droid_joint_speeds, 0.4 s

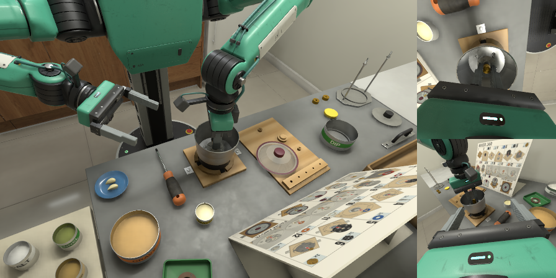R joints 127 72 -136 139 2 -13 -90, 507 -168 183, 63 73 -26, 76 -65 0, 110. L joints 119 12 -121 96 118 -66 139, 559 1 90, 0 0 -100, -93 36 0, 17. Torso joints 542. Base. Camera 906 -230 550, -58 35 -74, 46 89 6

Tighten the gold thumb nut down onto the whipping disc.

[0.00, 0.00, 0.00, 0.00, 0.00, 0.00, 0.00, 0.00, -0.19, 0.09, 0.24, -0.01, -0.21, -0.21, -1.94, 1.00, -0.001, 0.000, 0.000, 0.000]
